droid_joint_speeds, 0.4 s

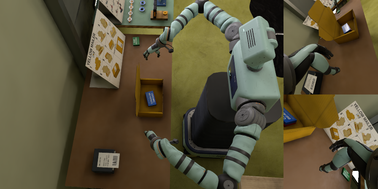R joints 53 71 -50 115 73 -72 67, 510 -239 935, 0 0 -100, 97 24 0, 62, tips 13 2 105, 18 77 105, 3 76 105. L joints 46 80 -37 105 115 -66 -3, 491 295 974, 0 0 -100, -63 78 0, 40, tips 13 -13 104, 18 -66 105, 4 -66 105. Torso joints 252. Base. Camera 478 605 2183, 6 -42 -90, -100 -6 -4

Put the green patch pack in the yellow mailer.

[-0.10, 0.10, 0.08, -0.66, 0.21, 0.45, -0.75, 0.24, 0.000, 0.000, 0.000, 0.000, 0.000, 0.000, 0.000, 0.000, 0.000, 0.00, 0.00, 0.00, 0.00, 0.00, 0.00, 0.00, 0.51, 0.000, 0.000, 0.000, 0.000, 0.000, 0.000, 0.000, 0.000, 0.000, 0.000, 0.000, 0.000, 0.000]
